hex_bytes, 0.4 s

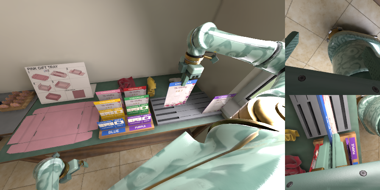R 209 323 374, 1 100 0, 18 0 -98, 3. L -383 698 35, 0 100 0, 85 0 53, 110. Base. Head -32 48. Camera 1433, 0 74 67, 100 0 0

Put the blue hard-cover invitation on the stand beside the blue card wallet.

32184A77880383D804FFF800800800800800800000800800800800800
